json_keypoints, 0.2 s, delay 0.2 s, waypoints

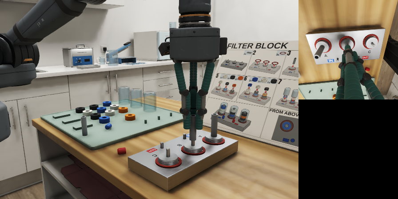R 453 -355 96, 0 0 -100, -76 -64 0, 13. Base. Camera 40 -687 267, 64 74 -22, 75 -66 -2
{"arm": {"points": [452.5, -354.9, 215.7, 465.5, -344.4, 95.7, 440.1, -365.9, 95.7]}, "base": [0.0, 0.0, 0.000]}

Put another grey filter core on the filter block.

{"arm": {"points": [452.5, -354.8, 206.8, 464.1, -345.8, 86.8, 441.6, -364.8, 86.8]}, "base": [0.0, 0.9, 0.000]}
